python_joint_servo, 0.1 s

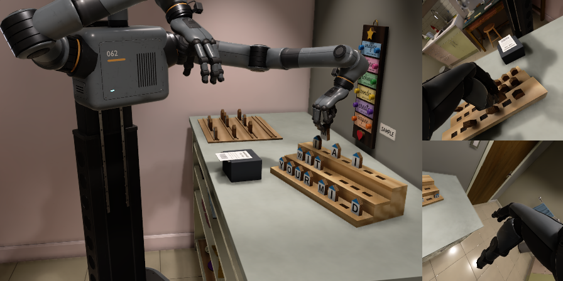R joints 91 55 -52 105 -108 97 -114, 506 -21 1239, 0 0 -100, 100 0 0, 96, tips 17 -13 122, 29 106 123, 6 107 125, -18 107 121. L joints 34 74 -21 72 106 -106 -99, 493 506 1009, -2 12 -99, 25 96 12, 7, tips 16 -35 123, 24 -58 124, 6 -58 124, -14 -43 56. Torso joints 712. Base. Camera 1328 -650 1400, -74 60 -30, 63 78 -1
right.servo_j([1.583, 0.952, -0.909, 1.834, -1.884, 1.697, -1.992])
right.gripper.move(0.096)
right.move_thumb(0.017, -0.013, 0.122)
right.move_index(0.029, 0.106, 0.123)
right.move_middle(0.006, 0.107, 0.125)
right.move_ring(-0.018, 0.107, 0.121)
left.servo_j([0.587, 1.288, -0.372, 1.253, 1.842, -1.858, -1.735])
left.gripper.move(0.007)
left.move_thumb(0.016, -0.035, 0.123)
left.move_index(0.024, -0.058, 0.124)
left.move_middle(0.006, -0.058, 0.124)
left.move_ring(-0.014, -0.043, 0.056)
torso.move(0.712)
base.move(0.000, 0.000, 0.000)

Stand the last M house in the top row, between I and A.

right.servo_j([1.581, 0.953, -0.909, 1.834, -1.884, 1.695, -1.993])
left.servo_j([0.591, 1.281, -0.377, 1.252, 1.830, -1.856, -1.739])
left.gripper.move(0.000)
left.move_thumb(0.019, -0.058, 0.114)
left.move_index(0.023, -0.046, 0.120)
left.move_middle(0.006, -0.046, 0.119)
left.move_ring(-0.013, -0.043, 0.056)
